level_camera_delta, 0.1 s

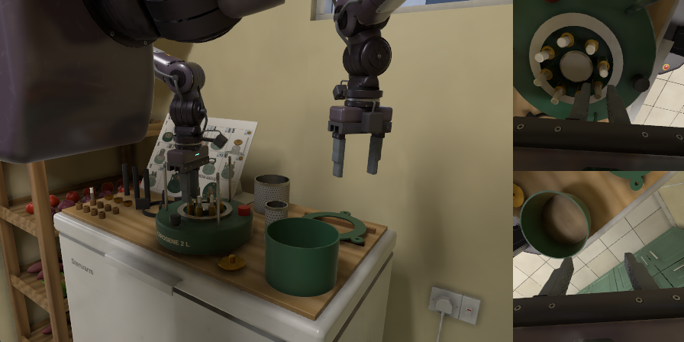R 197 165 659, 0 100 0, 94 0 35, 69. L -161 281 824, 0 100 0, -42 0 -91, 22. Base. Camera 407, 0 25 97, 100 -2 0

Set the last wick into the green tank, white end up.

R500500500 L500487500500500500500 B500500500
